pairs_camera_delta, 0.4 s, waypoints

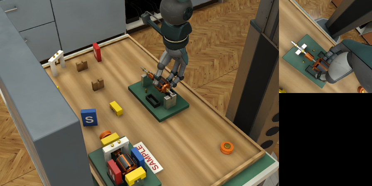R 66 -31 873, -44 82 37, 70 5 71, 33, tips 16 23 124, 21 70 125, 4 70 126. Base. Camera 665, -1 -73 -69

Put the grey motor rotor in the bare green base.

position x=+2 y=+7 z=+5 rotation rx=+0.2 ry=+0.2 rz=-0.2 grip=-14 thumb thumb_x=+2 thumb_y=+25 thumb_z=-8 index index_x=-1 index_y=-18 index_z=-5 middle middle_x=+0 middle_y=-10 middle_z=-3 | base forward=+0 left=+0 turn_left=+0.0
